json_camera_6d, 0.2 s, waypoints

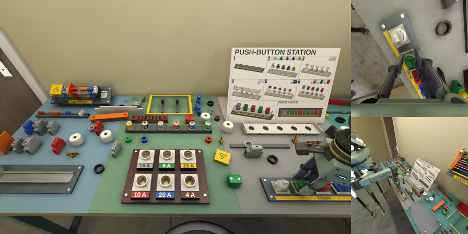R 368 188 440, -1 73 69, 41 -62 66, 30. Base. Camera 484, 0 -73 -69
{"arm": {"position": [0.368, 0.188, 0.440], "rotation": [-0.910, -0.289, 0.296, 0.414, -0.623, 0.664], "gripper": 0.030}, "base": [0.000, 0.000, 0.000]}

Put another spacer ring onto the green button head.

{"arm": {"position": [0.368, 0.188, 0.440], "rotation": [-0.910, -0.290, 0.295, 0.413, -0.623, 0.664], "gripper": 0.045}, "base": [0.000, 0.000, 0.000]}
